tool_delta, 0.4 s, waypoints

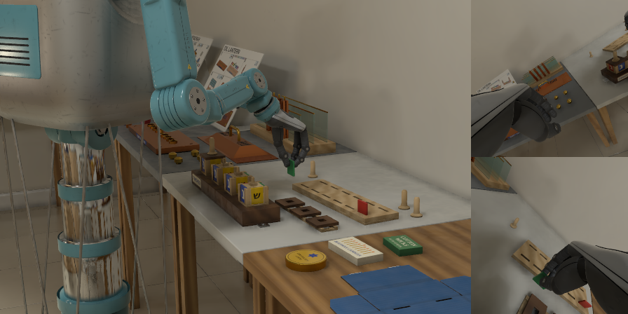R 118 453 1832, 3 100 1, 93 -3 37, 1, tips 15 39 124, 22 55 125, 4 55 125. L -373 336 2196, 12 99 -9, -85 5 -52, 12, tips 15 -33 124, 21 -60 126, 4 -61 125. Base. Camera 553, -1 23 97, 100 3 0

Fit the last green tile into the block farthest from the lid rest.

R584429478499500503499t501510497i499495498m500497499 L500500500500500500499t500501500i500499500m500500500 B500500500
